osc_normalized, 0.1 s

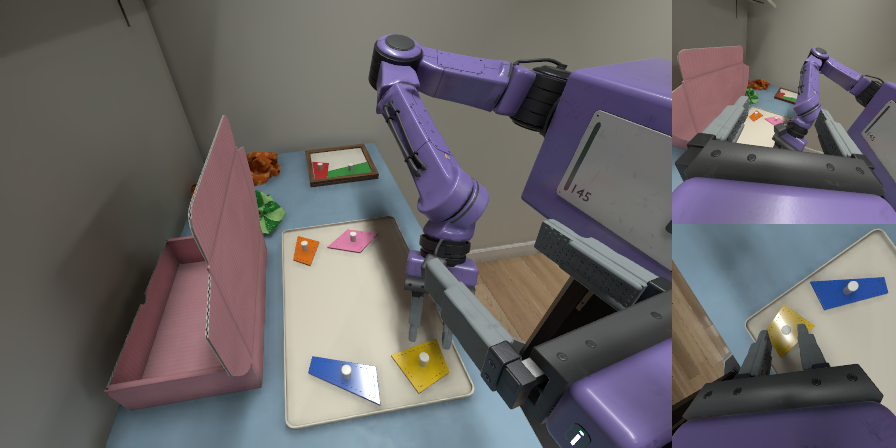R 419 22 74, 26 43 -87, 85 -52 -1, 38. L 447 107 335, 5 -100 -8, -100 -5 5, 94. Base. Camera 602 233 516, -17 -74 -65, -96 27 -6

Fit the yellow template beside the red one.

[0.002, 0.008, -0.021, 0.000, 0.000, 0.000, 0.19, 0.000, 0.000, 0.000, 0.000, 0.000, 0.000, -1.00, 0.000, 0.000, 0.000]
